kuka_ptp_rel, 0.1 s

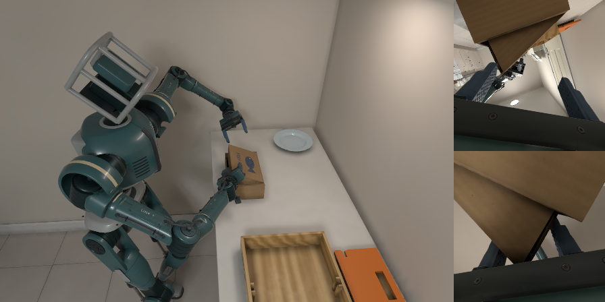R joints 66 5 -97 82 -42 15 -114, 376 252 942, -9 96 -27, -76 -24 -61, 56. L joints 55 101 -92 86 3 72 -157, 342 458 981, 47 -84 -29, 81 26 53, 90. Torso joints 418. Base. Camera 602 -775 1825, -19 78 -60, 97 24 0

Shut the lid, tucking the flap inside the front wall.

R: PTP_REL {A1 0.92, A2 0.07, A3 -0.79, A4 0.31, A5 1.59, A6 0.70, A7 2.87}
R: GRIP(73.5)
